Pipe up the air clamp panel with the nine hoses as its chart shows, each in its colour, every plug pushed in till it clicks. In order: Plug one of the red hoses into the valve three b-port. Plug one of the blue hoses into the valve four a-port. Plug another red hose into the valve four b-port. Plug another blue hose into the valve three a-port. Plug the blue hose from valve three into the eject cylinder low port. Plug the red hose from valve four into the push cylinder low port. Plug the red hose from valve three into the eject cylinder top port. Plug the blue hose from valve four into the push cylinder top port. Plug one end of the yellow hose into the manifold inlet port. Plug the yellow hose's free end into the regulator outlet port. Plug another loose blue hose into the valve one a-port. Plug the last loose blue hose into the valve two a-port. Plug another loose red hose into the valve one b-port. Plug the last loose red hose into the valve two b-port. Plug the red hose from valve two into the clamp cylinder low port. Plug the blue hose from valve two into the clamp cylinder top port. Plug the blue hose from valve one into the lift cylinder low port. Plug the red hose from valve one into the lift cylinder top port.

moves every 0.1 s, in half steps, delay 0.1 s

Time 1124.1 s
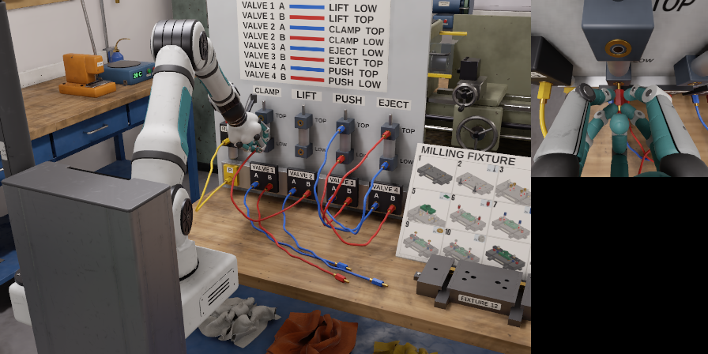C522 R488650682529578556523551417021t500476647i523493647m506508644r512483593l490497645e456552558

R509494514
R511492515
R509492514
R509492514m496489494l513502492
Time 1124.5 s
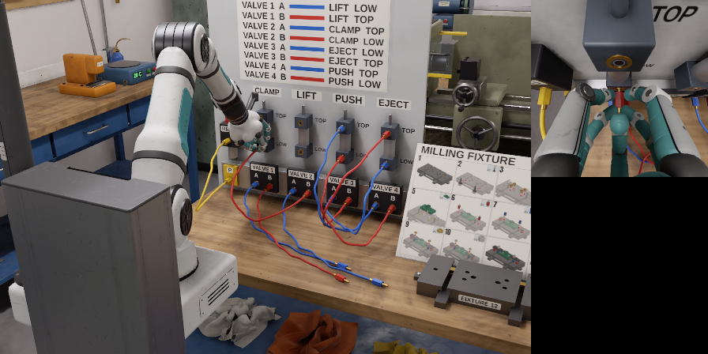C522 R489650684529578555523550417022t500476647i523493647m503511645r512483593l488500645e457553560

R509494514
R509494511m498487494l514500492
R509496511m497488494l514502492
hold
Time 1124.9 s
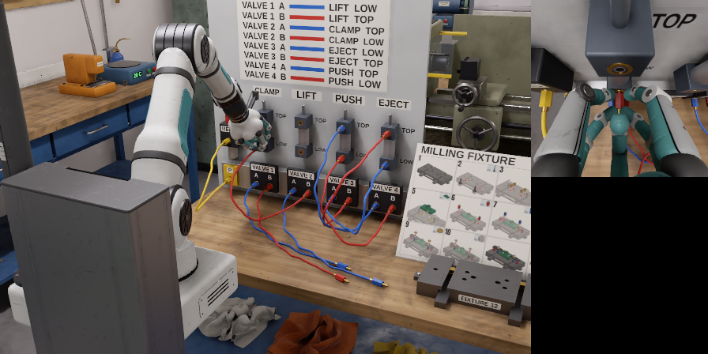C522 R489649684529578555523550416023t500476647i523493647m501512645r512483593l487501645e457554561

hold
hold
Ri501499500
R505496504i501499499
R501500498t500499500i501498499
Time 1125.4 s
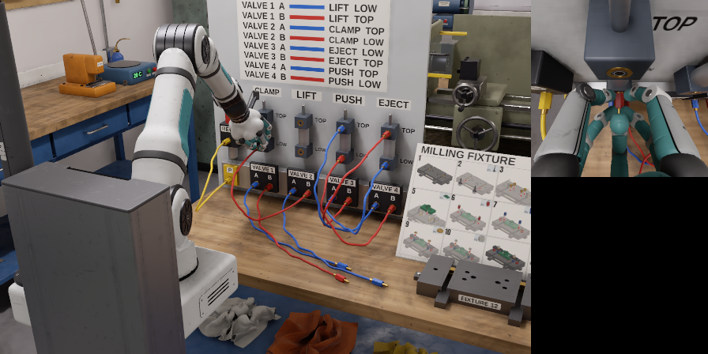C522 R489649685529578555523550417022t500477646i523493647m502512645r512483593l487501645e457554561

R499504492i500499500
R497504488l513504492
R497504488
hold
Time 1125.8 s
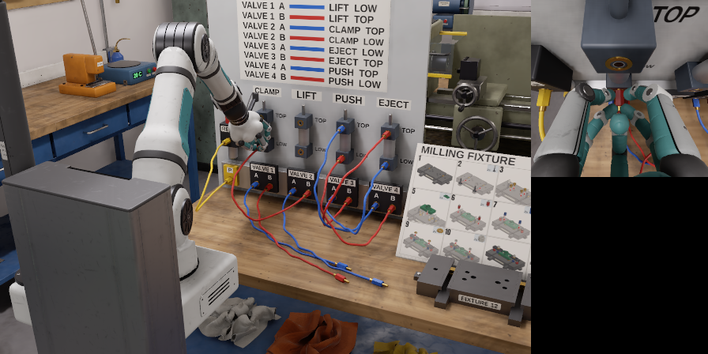C522 R489650684529578556523551417020t500476646i524491646m505508644r512483593l490497645e457553560

R499498492
hold
R499498494i500501500
Rl507506495
